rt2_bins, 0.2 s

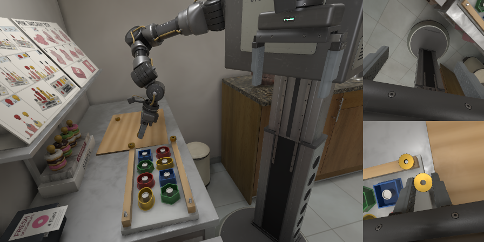R 394 -421 94, 40 -21 -89, -47 -88 0, 27. L 322 138 396, 0 0 -100, 0 -100 0, 110. Base. Camera 681 302 506, -52 -73 -44, -79 61 -8

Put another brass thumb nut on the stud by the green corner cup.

0 133 165 128 127 128 156 203 128 128 128 128 128 128 0 128 128 128
